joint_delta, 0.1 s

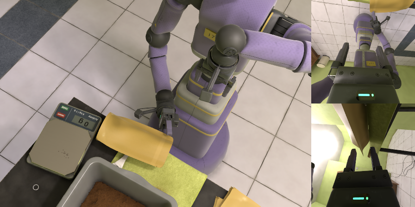R joints 13 17 -60 62 -141 -55 -112, 348 -4 762, 82 52 25, 27 5 -96, 34. L joints 140 27 -101 95 -51 97 -114, 322 60 1119, 0 0 -100, 0 -100 0, 68. Torso joints 324. Camera 852 138 1910, -45 -18 -88, -52 85 9

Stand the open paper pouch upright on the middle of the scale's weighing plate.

R512495501493502508505500 L500500500501500500500500
